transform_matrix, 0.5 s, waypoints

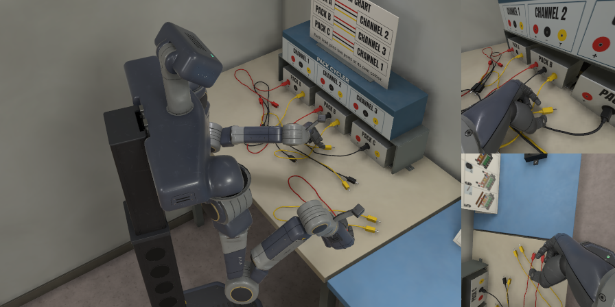R 423 -210 1028, 52 73 -43, 18 -59 -78, 13, tips 16 27 124, 15 67 125, 7 43 74, -10 40 66, -22 39 59. L 551 255 898, 58 -9 -81, -15 -99 0, 13, tips 15 -27 124, 15 -67 125, 6 -43 74, -10 -40 66, -21 -39 60. Base. Camera -100 -1095 2266, 16 71 -69, 96 -28 -6
right matrix: 0.831 0.184 0.525 0.423 -0.332 -0.592 0.734 -0.210 0.446 -0.785 -0.431 1.028; gripper: 0.013; thumb: 0.016 0.027 0.124; index: 0.015 0.067 0.125; middle: 0.007 0.043 0.074; ring: -0.010 0.040 0.066; little: -0.022 0.039 0.059
left matrix: 0.803 -0.154 0.575 0.551 -0.125 -0.988 -0.089 0.255 0.582 0.000 -0.813 0.898; gripper: 0.013; thumb: 0.015 -0.027 0.124; index: 0.015 -0.067 0.125; middle: 0.006 -0.043 0.074; ring: -0.010 -0.040 0.066; little: -0.021 -0.039 0.060
base: 0.000 0.000 0.000

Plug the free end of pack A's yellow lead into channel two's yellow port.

right matrix: 0.832 0.184 0.524 0.423 -0.332 -0.592 0.734 -0.210 0.445 -0.785 -0.431 1.028; thumb: 0.016 0.028 0.124; index: 0.015 0.068 0.125; middle: 0.007 0.044 0.074
left matrix: 0.777 -0.289 0.560 0.574 -0.232 -0.957 -0.171 0.261 0.585 0.003 -0.811 0.863; thumb: 0.015 -0.026 0.124; ring: -0.010 -0.040 0.065
